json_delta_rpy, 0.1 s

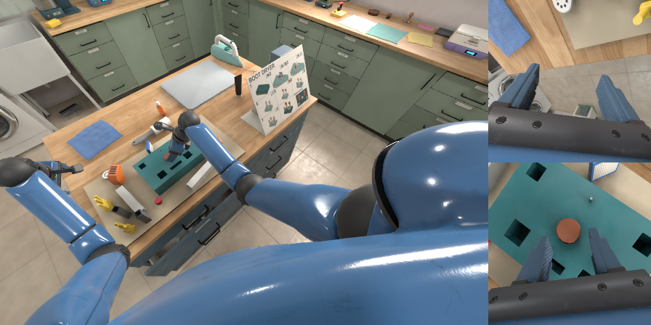R 631 105 982, 18 52 -83, 95 -32 0, 52. L 599 468 1047, 44 22 -87, -89 22 -39, 80. Base. Camera 94 -23 1640, 49 -19 -85, -36 -93 0

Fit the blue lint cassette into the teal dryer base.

{"right": {"position": {"x": -3.7, "y": -21.0, "z": 5.6}, "rotation": {"roll": -1.7, "pitch": -1.3, "yaw": -1.2}}, "left": {"position": {"x": 11.1, "y": -21.8, "z": -0.9}, "rotation": {"roll": 1.7, "pitch": 1.3, "yaw": -6.3}, "grip": 0.50}}
